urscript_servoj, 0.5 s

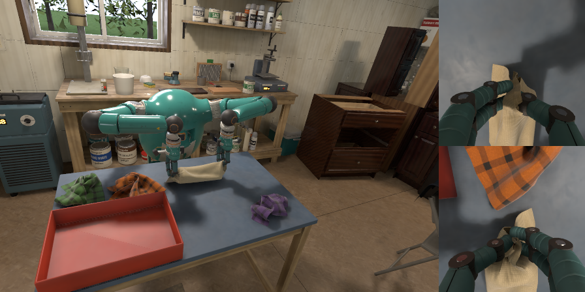R joints 124 65 -74 112 103 -93 -105, 469 -125 75, -1 -1 -100, -100 -1 1, 0, tips 0 -5 142, 12 5 144, -12 10 145. L joints 136 66 -88 111 -70 86 73, 467 119 90, -1 0 -100, 100 0 -1, 0, tips 0 5 142, 12 -7 144, -12 -8 145. Torso joints 323. Base. Camera 1330 -352 689, -79 40 -46, 40 91 11
servoj([2.1571, 1.1338, -1.2935, 1.9513, 1.8063, -1.6155, -1.8404]) # right
rq_move(255) # right
set_thumb([0.000, -0.005, 0.142]) # right
set_index([0.012, 0.005, 0.144]) # right
set_middle([-0.012, 0.010, 0.145]) # right
servoj([2.3726, 1.1479, -1.5278, 1.9418, -1.2243, 1.4925, 1.2768]) # left
rq_move(255) # left
set_thumb([0.000, 0.005, 0.142]) # left
set_index([0.012, -0.007, 0.144]) # left
set_middle([-0.012, -0.008, 0.145]) # left
set_torso([0.323])
set_base([0.000, 0.000, 0.0000])

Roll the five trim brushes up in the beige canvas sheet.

servoj([2.1738, 1.1349, -1.2809, 1.9343, 1.8138, -1.6311, -1.8507]) # right
set_thumb([0.000, 0.010, 0.133]) # right
set_index([0.012, -0.005, 0.139]) # right
set_middle([-0.012, -0.005, 0.139]) # right
servoj([2.3894, 1.1452, -1.5183, 1.9184, -1.2185, 1.5147, 1.2647]) # left
set_thumb([0.000, -0.010, 0.134]) # left
set_index([0.012, 0.006, 0.138]) # left
set_middle([-0.012, 0.005, 0.139]) # left
